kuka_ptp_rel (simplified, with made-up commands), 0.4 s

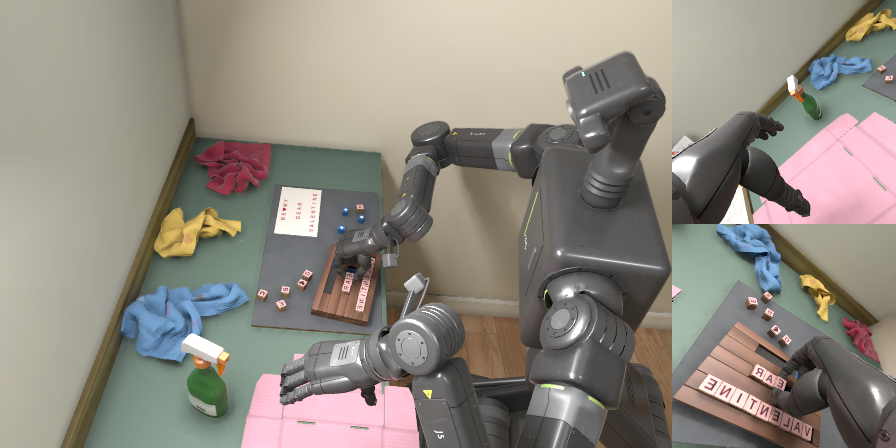R joints 64 32 -83 124 25 -95 86, 413 -67 46, 0 0 -100, 100 -3 0, 5, tips 15 32 124, 16 60 125, 7 45 63, -10 43 56, -22 42 51. L joints 35 68 6 132 73 -103 37, 377 350 276, 0 0 -100, -100 0 0, 96, tips 15 12 123, 21 -106 124, 4 -106 125, -13 -107 122, -28 -104 102. Torso joints 240. Base. Camera 337 762 1014, 10 -71 -70, -97 -22 8

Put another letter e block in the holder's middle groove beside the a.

R: PTP_REL {A1 -0.12, A2 0.03, A3 -0.08, A4 0.06, A5 -0.16, A6 0.01, A7 0.07}
R: GRIP(0.0)
R: SET_thumb({thumb_x -0.1, thumb_y -2.0, thumb_z 0.7})
R: SET_index({index_x -0.5, index_y 2.1, index_z 1.0})
